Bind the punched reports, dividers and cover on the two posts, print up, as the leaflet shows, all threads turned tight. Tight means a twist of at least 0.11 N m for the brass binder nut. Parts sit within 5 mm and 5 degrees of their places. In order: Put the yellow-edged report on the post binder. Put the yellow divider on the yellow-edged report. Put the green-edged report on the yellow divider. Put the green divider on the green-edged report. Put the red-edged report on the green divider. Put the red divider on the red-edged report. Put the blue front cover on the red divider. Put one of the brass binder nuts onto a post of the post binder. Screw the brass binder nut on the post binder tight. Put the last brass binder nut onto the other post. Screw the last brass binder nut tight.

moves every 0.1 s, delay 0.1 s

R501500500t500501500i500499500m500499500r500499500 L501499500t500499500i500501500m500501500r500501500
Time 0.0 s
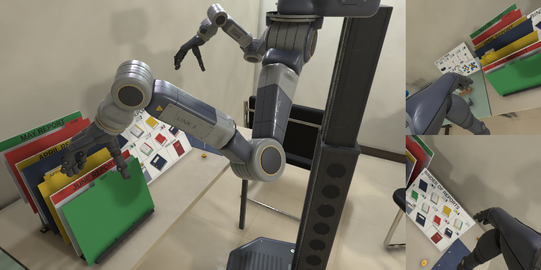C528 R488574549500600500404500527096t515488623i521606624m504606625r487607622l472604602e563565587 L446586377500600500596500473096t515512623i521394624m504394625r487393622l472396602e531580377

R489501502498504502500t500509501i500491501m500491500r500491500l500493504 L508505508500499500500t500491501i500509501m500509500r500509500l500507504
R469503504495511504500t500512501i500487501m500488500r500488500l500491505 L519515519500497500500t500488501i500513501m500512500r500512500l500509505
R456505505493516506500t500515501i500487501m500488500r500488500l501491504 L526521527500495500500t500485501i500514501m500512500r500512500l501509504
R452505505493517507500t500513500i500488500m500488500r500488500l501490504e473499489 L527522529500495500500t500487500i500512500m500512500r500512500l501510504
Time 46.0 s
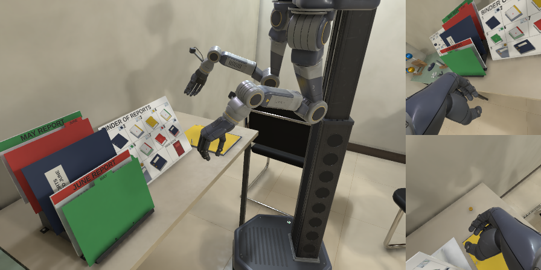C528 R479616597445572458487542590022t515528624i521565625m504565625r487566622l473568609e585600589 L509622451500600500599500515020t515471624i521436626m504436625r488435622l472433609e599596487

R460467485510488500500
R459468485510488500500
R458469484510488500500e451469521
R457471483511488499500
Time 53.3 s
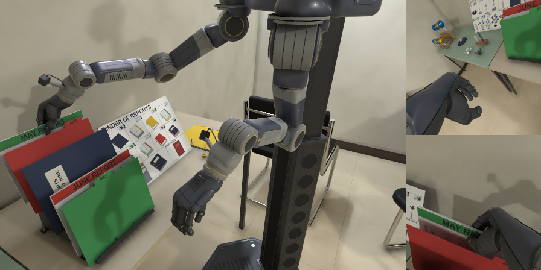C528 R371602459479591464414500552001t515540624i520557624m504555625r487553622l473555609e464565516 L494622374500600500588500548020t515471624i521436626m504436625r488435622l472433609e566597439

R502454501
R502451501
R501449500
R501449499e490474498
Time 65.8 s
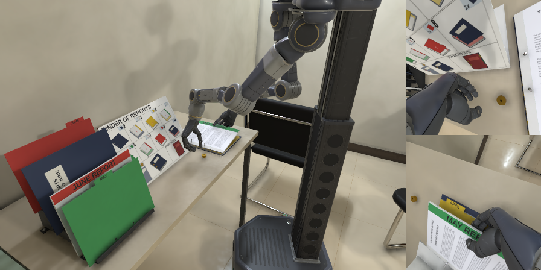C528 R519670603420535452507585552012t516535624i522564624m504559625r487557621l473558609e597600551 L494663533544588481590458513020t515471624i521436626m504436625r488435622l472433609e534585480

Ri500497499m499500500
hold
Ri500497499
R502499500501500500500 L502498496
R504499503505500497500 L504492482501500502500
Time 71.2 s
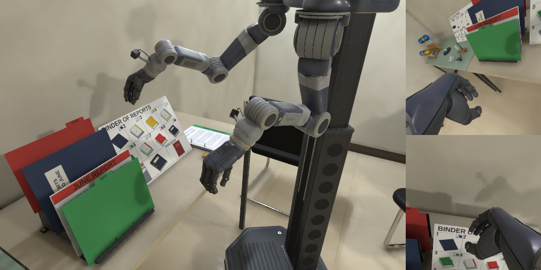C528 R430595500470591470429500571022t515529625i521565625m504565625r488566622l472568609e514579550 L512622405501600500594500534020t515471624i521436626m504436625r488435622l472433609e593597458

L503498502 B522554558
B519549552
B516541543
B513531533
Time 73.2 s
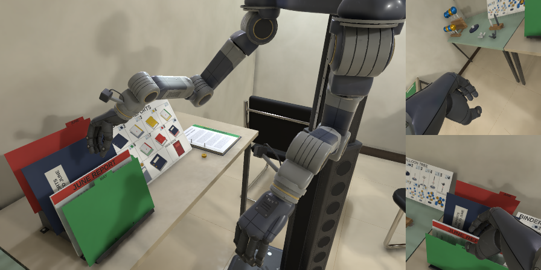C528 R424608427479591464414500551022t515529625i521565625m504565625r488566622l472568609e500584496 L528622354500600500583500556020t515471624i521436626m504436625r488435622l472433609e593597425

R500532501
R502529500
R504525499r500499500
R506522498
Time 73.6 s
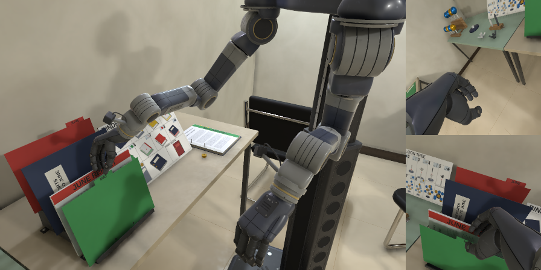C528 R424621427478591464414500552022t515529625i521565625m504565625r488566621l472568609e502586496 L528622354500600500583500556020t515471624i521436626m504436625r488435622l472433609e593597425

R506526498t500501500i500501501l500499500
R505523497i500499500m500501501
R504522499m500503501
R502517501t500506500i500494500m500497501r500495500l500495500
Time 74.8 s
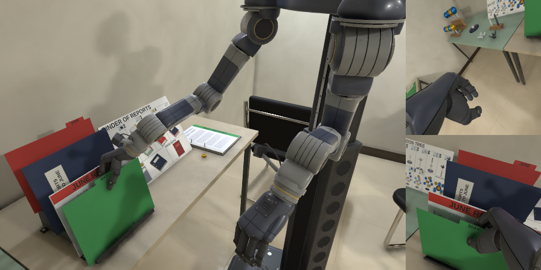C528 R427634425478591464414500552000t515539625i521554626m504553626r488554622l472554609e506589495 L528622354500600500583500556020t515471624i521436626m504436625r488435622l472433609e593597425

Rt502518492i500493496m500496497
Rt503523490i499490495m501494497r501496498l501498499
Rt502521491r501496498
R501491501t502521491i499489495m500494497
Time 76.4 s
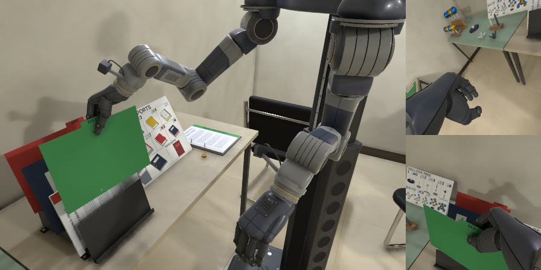C528 R427583425478591464414500552000t516542624i521554625m504551625r488549621l473550609e491574492 L528622354500600500583500556020t515471624i521436626m504436625r488435622l472433609e593597425

R501450501e483473490
R501450501t501520492i499488495e484471489
R501449500e485469489
R501461500e489475491
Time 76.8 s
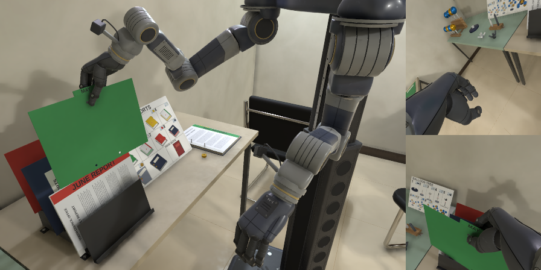C528 R427558425478591464414500552000t515542624i522554625m504551625r488549621l473550609e482559486 L528622354500600500583500556020t515471624i521436626m504436625r488435622l472433609e593597426

R502481500e495488496
hold
hold
hold
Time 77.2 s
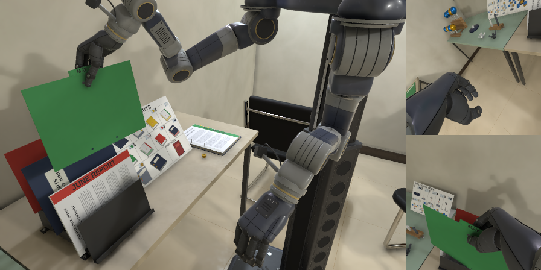C528 R427551425478591464414500551000t515542624i522554625m504551625r488549621l473550609e481556485 L528622354500600500583500556020t515471624i521436626m504436625r488435622l472433609e593597426

B499497497
B495490489
B490478478
B484467466
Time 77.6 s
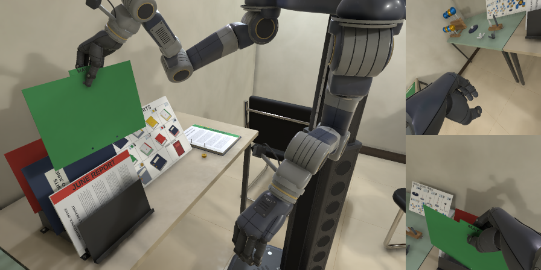C528 R427551427478591465415500553000t515542624i522554625m504551625r488549621l473550609e481556489 L526622355500600500584500555020t515471624i521436626m504436625r488435622l472433609e593597427

B479457456
B475451449
B473446445
Rt500521491i498487495 B472444442
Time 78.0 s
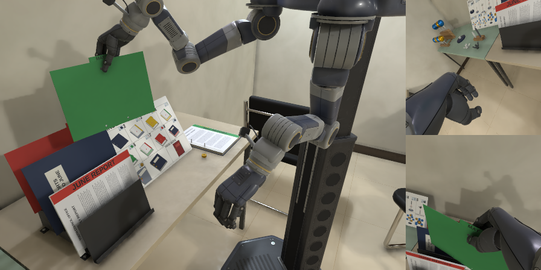C528 R428551469474591467422500563000t515542624i522554625m504551625r488549621l473550609e489556521 L517622384500600500590500544020t515471624i521436626m504436625r488435622l472433609e592596446

B472445442
B473448445
B475453450
B479459457
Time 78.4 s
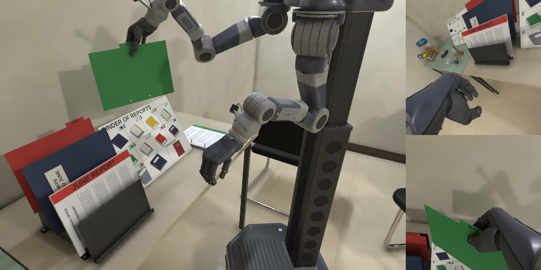C528 R437551522468591472434500575000t515542624i520554626m504551625r488549621l473550609e507556563 L511622424500600500596500528020t515471624i521436626m504436625r488435622l472433609e595597471

B485468467
B491479478
B496491490
hold
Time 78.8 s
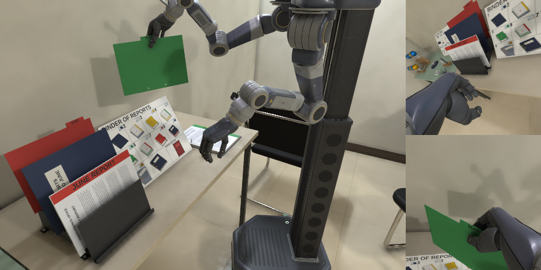C528 R449551556465590475443500582000t515542624i520554626m504551625r488549621l473550609e521556587 L511621449500600499599501517020t515471624i521436626m504436625r488435622l472433609e599597486

hold
hold
hold
hold
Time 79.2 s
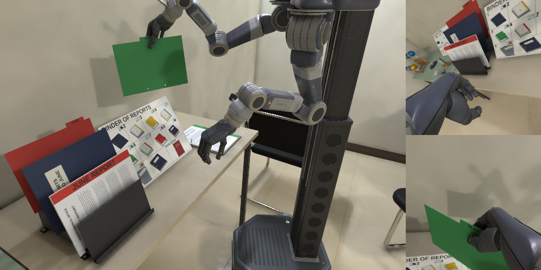C528 R447551552466591476443500582000t515542624i520554626m504551625r488549621l473550609e521556587 L510622447500600500599500517020t515471624i521436626m504436625r488435622l472433609e599597486

hold
hold
hold
hold
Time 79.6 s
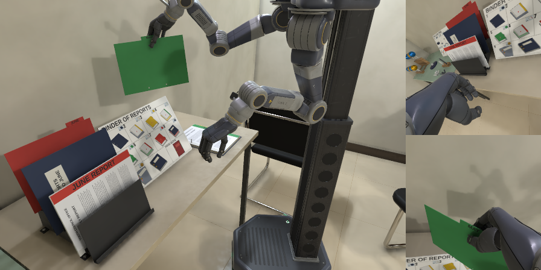C528 R448551554465591476443500582000t515542624i520554626m504551625r488549621l473550609e521556587 L510622448500600500599500517020t515471624i521436626m504436625r488435622l472433609e599597487

R521499511495503501500
R540499524489506501500
R545501529487507502500e521523522
R543502528488507502500i500487494m501495498r500499500e524507542
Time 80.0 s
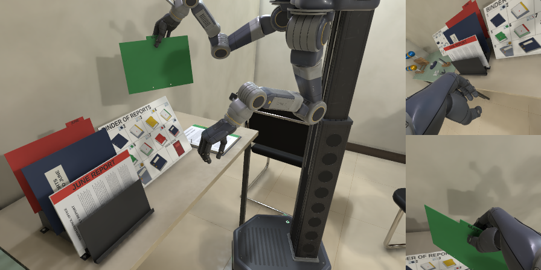C528 R455551558464588471447506584000t515542624i520554626m504551625r488549621l473550609e525561591 L510622448500600500599500517020t515471624i521436626m504436625r488435622l472433609e599597487

R542506527488507501500e530498555
R544509528487507501500e537502550
R545513528486507501500e544512541
R544516527485508501500e551516535
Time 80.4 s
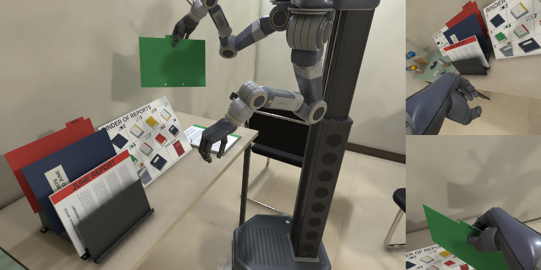C528 R473553571457581459456521587000t515542624i520554625m504552625r488549622l473550609e537564611 L510622448500600500599500517020t515471624i521436626m504436625r488435622l472433609e599596487

R543520527485508501500e559518529
R541523526485508501500e564528515
R539528525484508501500e565540493
R536531523484508501500i500488495r500497498
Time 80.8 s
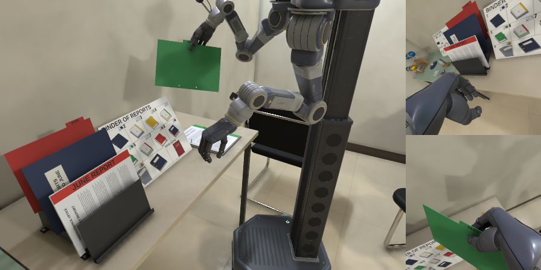C528 R490562583450569448466540585000t515542624i520554625m504552625r488549622l473550609e562573623 L510622448500600500599500517020t515471624i521436626m504436625r488435622l472433609e599597487

R534534522485508501500
R531537520486508501500
R528540518486508502500 L498507514499500498500
R525542517486509502500 L495517535498501495500
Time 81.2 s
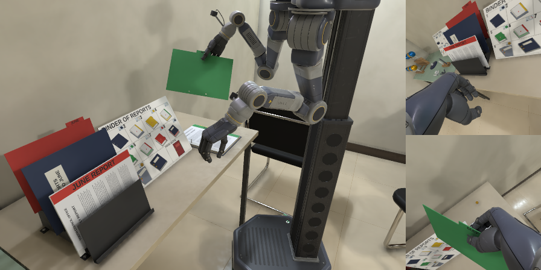C528 R504576594443555439475559577000t515541624i522553625m504552625r487549621l473550609e589594605 L510622448500600500599500517020t515471624i521436626m504436625r488435622l472433609e599597486

R522544516486509501500 L493523547497502493500
R520547514486508501500 L492523549497501492500
R517549512487507501500e484500438 L491523549497501492500
R515550510487507501500e491496459 L491523549497501493500
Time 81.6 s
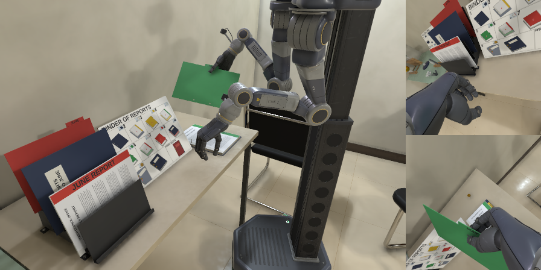C528 R513595601433540437482574565000t515541624i522553625m504552625r487549621l473550609e592602568 L507630466510599496598491516020t515471624i521436626m504436625r488435622l472433609e601597483

R514552508488506501500e497496473 L492523550498501493500
R513551509488507501500e499497483 L493523551498501493500
R510549507489507501500 L494523548497502493500
R506546505490506500500 L494523544497501492500
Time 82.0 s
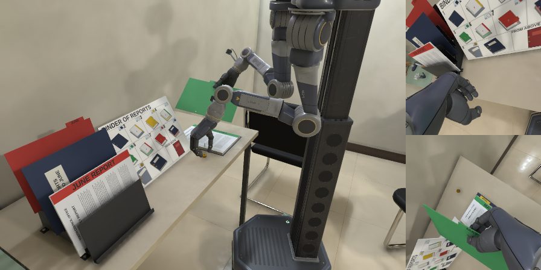C528 R519617606427526437487585551000t515541624i522553625m504552625r487549621l473550609e590601554 L502641488521597492597481514020t515471624i521436626m504436625r488435622l472433609e589602468

R505544504491506500500 L493522544498501492500
R504542503491505501500 L492521548499501493500
R504540503492505501500 L492522551498501493500
R503537503492505501500 L493522552498501492500
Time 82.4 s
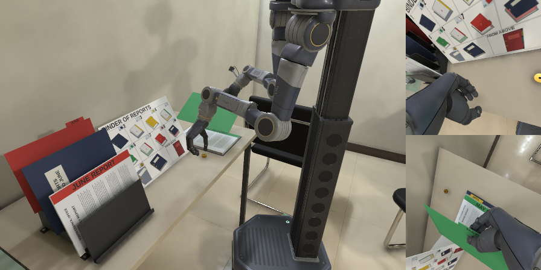C528 R520637608421516441490592539000t515541625i522553625m504552625r487549621l473550609e589601553 L499651507531594486595470514020t515471624i521436626m504436625r488435622l472433609e555598454

R502535502493504500500 L493521550499501492500
R501532502494504500500 L494521546499501493500
R501526500495503500500 L495518539499501495500
R501514499 L498509521500500497500
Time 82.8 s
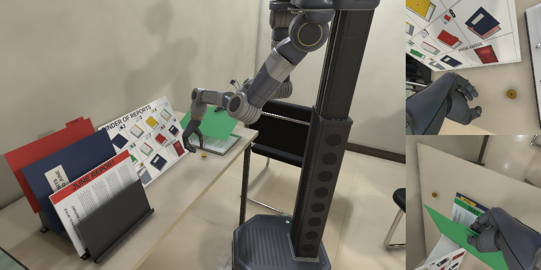C528 R520654609417509445492596528000t515541625i522553625m504552625r487549621l473550609e590602558 L494662530543588482590459513020t515471624i521436626m504436625r488435622l472433609e534586478

R501503499
R501498498500500500500
hold
L501500499
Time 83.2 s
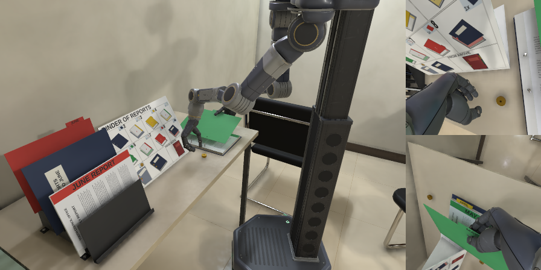C528 R520656610417508445492596527000t515541625i522553625m504552625r487549621l473550609e590602559 L494663534545588482589457514020t515471624i521436626m504436625r488435622l472433609e534585480

hold
hold
hold
R501498499
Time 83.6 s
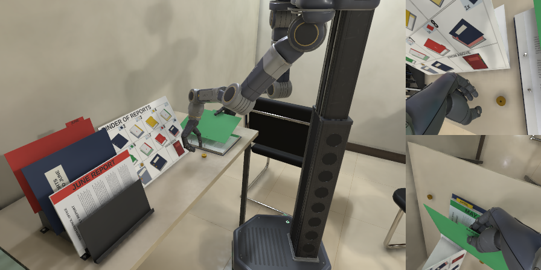C528 R520656610417508445492596527000t515541625i522553625m504552625r487549621l473550609e590602559 L494663534545588482589457513020t515471624i521436626m504436625r488435622l472433609e534585480

hold
hold
R497501491
R494504484500501499500
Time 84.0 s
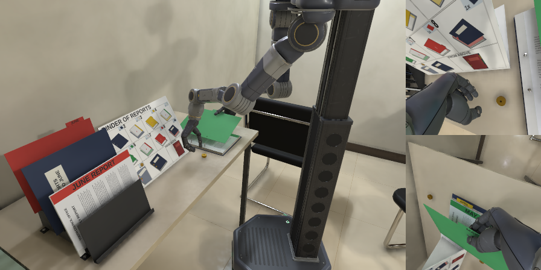C528 R520656609417508445492596527000t515541625i522553625m504552625r487549621l473550609e590601558 L494663534544588482589457513020t515471624i521436626m504436625r488435622l472433609e534585480

R494505482
R495504485500500499500
R497505490
R499507494
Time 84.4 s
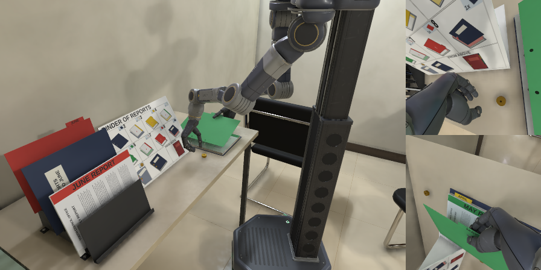C528 R518658603417510446494596527000t515541625i522553625m504552625r487549621l473550609e590601554 L494663534545588482589457513020t515471624i521436626m504436625r488435622l472433609e534585480

R500508497
R500508498
hold
hold
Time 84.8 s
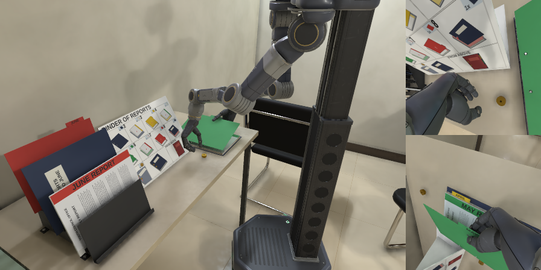C528 R517662601417510446494596527000t515541625i522553625m504552625r487549621l473550609e590601554 L494663534545588482589457513020t515471624i521436626m504436625r488435622l472433609e534585480

hold
R501503499
R501507499500501499500
R501507499502501497500
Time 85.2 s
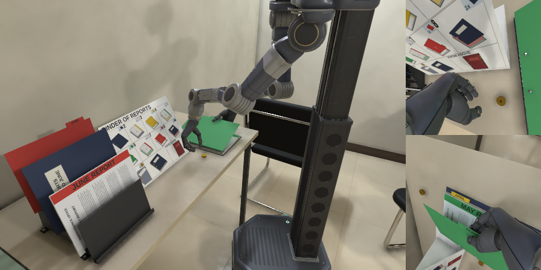C528 R517662601417510446494596527000t515541625i522553625m504552625r487549621l473550609e590601555 L494663534545588482589457513020t515471624i521436626m504436625r488435622l472433609e534585480

R500504499504500495500
R500502498506500494500
R500501498507501493500
R500501498507501492500
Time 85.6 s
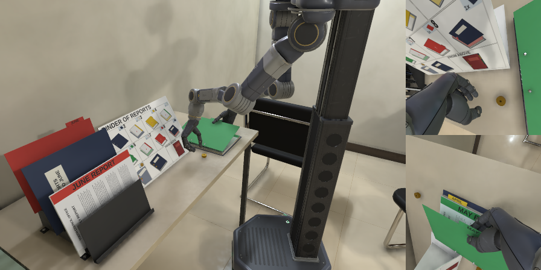C528 R518665602417520448501594534000t515541624i522553625m504551625r487549621l473550609e591600552 L494663534545588482589457513020t515471624i521436626m504436625r488435622l472433609e534585480

R500500498507501493500t500517493i498490496m500496498r501498499
R500500498504500496500t500506498i499497499m500499499r500499500
R500499498502500498500t500499500i500501500m500501500r500501500l500501500
Rt500498500i501502500m500502500r500502500l500502500
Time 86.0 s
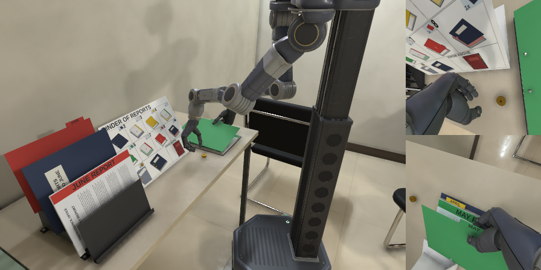C528 R518666602419531450509591541000t515541625i521554626m504552625r487550622l473550609e591600550 L494663534545588482589457513020t515471624i521436626m504436625r488435622l472433609e534585480

R500499498500500500500t500497500i501503500m500503500r500504500l500504500
Rt500496500i501504500m500504500r500504500l500505500
Rt500492500i500507500m500508500r500508499l500509500
Rt500494500i499507499r500508500
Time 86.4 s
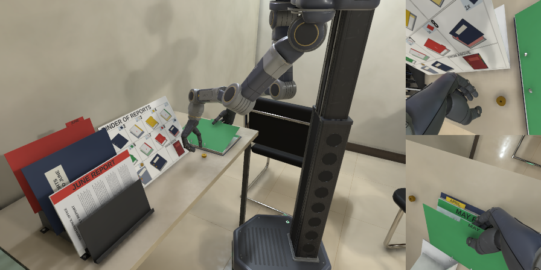C528 R517666602419531450510591541004t515538625i522558626m504555625r487553622l473554609e591600549 L494663534545588482589457513020t515471624i521436626m504436625r488435622l472433609e534585480

Ri499506499r500507500l500508501
Ri499503500
R501500500i499501500
R502502501502500499500i499498500
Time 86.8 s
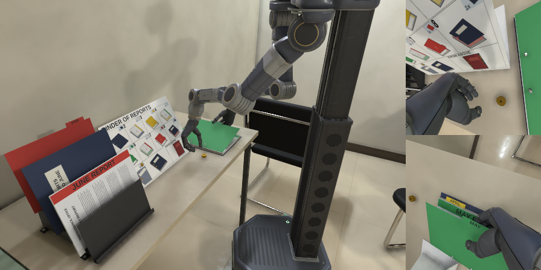C528 R517666602419531450510591541017t515532625i521566625m504562625r487562621l473564609e591600549 L494663534545588482589457513020t515471624i521436626m504436625r488435622l472433609e534585480

R503504503505500497500
R503505503506500496500i500498500
R503504503506500496500i501498500
R502502501
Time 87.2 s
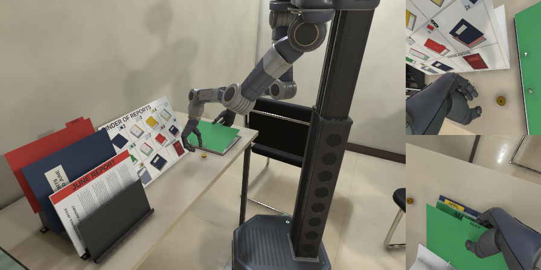C528 R518668603420537452513588546017t515532625i520565625m504562625r487562621l473564610e591599549 L494663534545588482589457513020t515471624i521436626m504436625r488435622l472433609e534585480

hold
hold
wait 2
R502500500i499499501
R502500499
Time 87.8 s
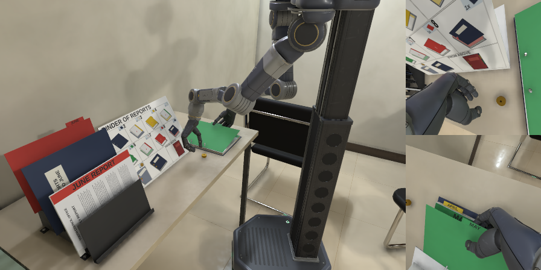C528 R519669604421540454514586549016t515532625i521564626m504562625r487562621l473564610e592599549 L494663534545588482589457513020t515471624i521436626m504436625r488435622l472433609e534585480

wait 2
Ri500499499r500501501
hold
R501500500501500500500 L501498496500500501500
R504499504506500497500r501501500 L503492482501500503500
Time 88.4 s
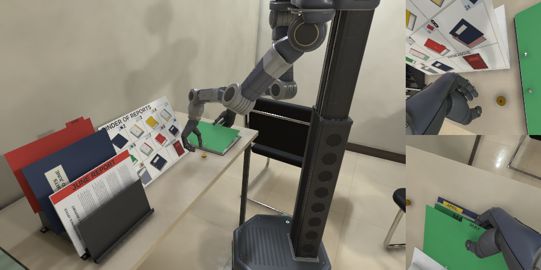C528 R519669604421540454514586549016t515532625i521563625m504562625r487562622l473564610e592599548 L494663534544588482590458513020t515471624i521436626m504436625r488435622l472433609e534585480

R507498509510500494500i501500500 L506485467502499505500
R509498511510500494500r500502501 L508480460502499506500
R509498512507500495500r500501500 L509479459502499506500
R510496514504500497500r499500500 L509480459502499506500
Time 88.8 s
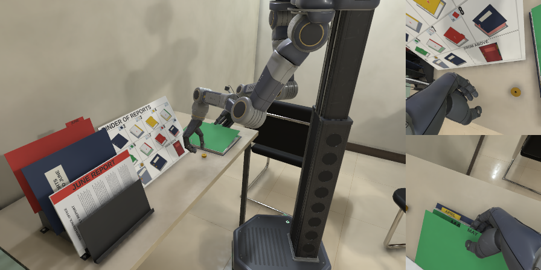C528 R521669608424551459520578559016t515532625i521563626m504562625r488563622l473564610e592599547 L496657520537591485592464513020t515471624i521436626m504436625r488435622l472433609e541592466

R511494516 L508481460502499506500
R513489519 L508481460502499506500
R512481518501499500500t500497500i499502500m500502500r500502500l500503500 L508481460502499505500
R502471500504496500500i499501500 L508481461502499505500
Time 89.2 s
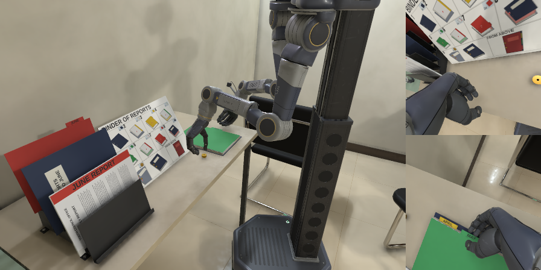C528 R526666616425553460522576561016t515532625i522563625m504562625r487563622l473564610e591599549 L500648503529595489595473514020t515471624i521436626m504436625r488435622l472433609e560599455

R490463479507492500500t500497500i500502500m500503500r500503500l500503500 L508480461502499506500
R482460468509489500500 L507480460502499507500
R480460468510489500500 L507481459502499506500
R478461470510489500500 L508481460502499506500
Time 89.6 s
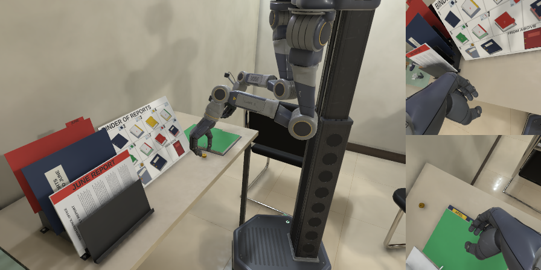C528 R521648605431559458512567573022t515528625i521565625m504565625r487566622l473568610e595596540 L503639484519598494597482515020t515471624i521436626m504436625r488435622l472433609e593601472

R476462471510488500500 L508481460502499506500
R474463471510488500500e508497496 L508482460501499506500
R472464471510488500500 L508482460501499506500
R470464472510488500500 L508481461502499506500
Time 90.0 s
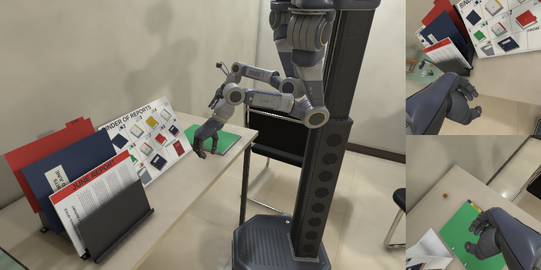C528 R511634594438565456500556583022t515528625i521565625m504565625r487566622l473568610e599595538 L506632469511599496598489516020t515471624i521436626m504436625r488435622l472433609e600598481

R469465472510488500500 L507481461503499506500
R466467474510488500500 L507481461502500506500
R465469475509488500500 L507482464502500506500
R467474478508489500500 L505488478
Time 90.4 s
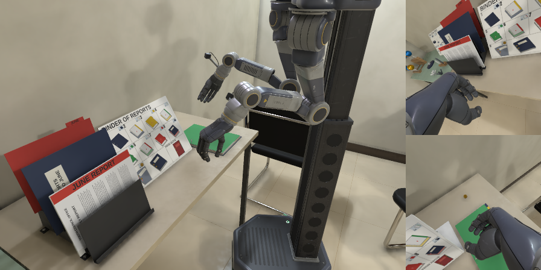C528 R498619581446572456484542589022t515528625i521565625m504565625r487566622l473568610e599599550 L509624452502600499599498517020t515471624i521436626m504436625r488435622l472433609e601597486

R471479482508490500500e473504583 L502496493500499501500
R470480483508490500500e461494574
R463477481509489500500e445485562
R457475479510489500500e436478549
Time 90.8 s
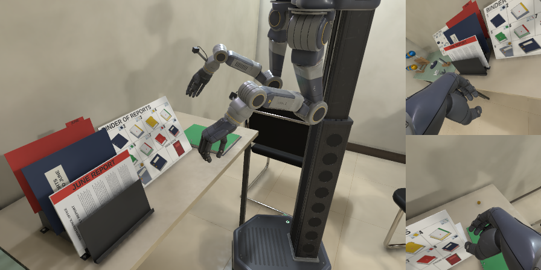C528 R482609572454579459469529591022t515528625i521565625m504566625r487566622l473568610e579599590 L510622449500600500598500518020t515471624i521436626m504436625r488435622l472433609e599597486

R455476478510488500500e436473533
R454477480510488500500e441470520
R454479482510488500500e446469510
R453481483509488500500e451468502
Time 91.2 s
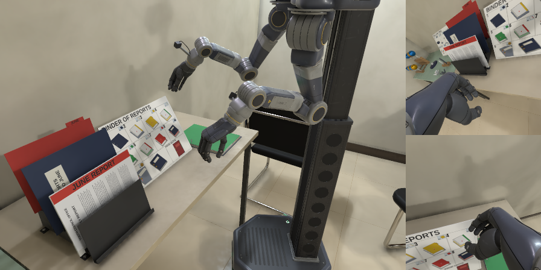C528 R462600562461585464453515587022t515528625i521565625m504566625r487566622l473568610e552586599 L510622449500600500598500518020t515471624i521436626m504436625r488435622l472433609e599597486

R452484484509489500500e455468496
R451485485510489501500e458467492
R450487486510489501500e462467488
R458489489508490500500
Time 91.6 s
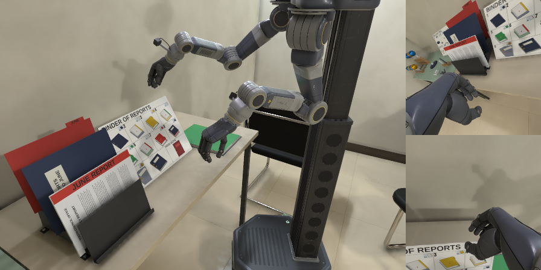C528 R440593555467590471439503579022t515528625i521565625m504565625r487566622l473568610e533571595 L510622449500600500598500518020t515471624i521436626m504436625r488435622l472433609e599597486

R478494495
hold
hold
hold
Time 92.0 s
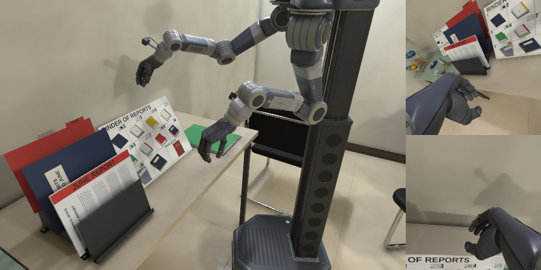C528 R434592553468591472436501577022t515528625i521565625m504566625r487566622l473568610e529568592 L510622448500600500598500518020t515471624i521436626m504436625r488435622l472433609e599597486

hold
R501501501
R501502502
L501500500
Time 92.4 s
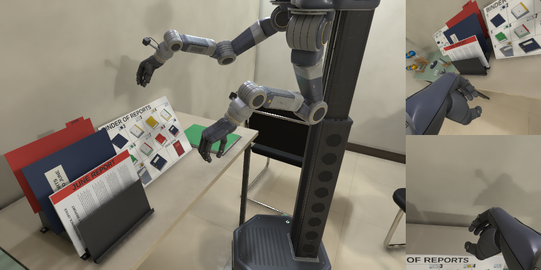C528 R434592554468591472436501577022t515528625i521565625m504566625r487566622l473568610e529568592 L510622449500600500598500518020t515471624i521436626m504436625r488435622l472433609e599597486

hold
hold
hold
B500501501
B502508505
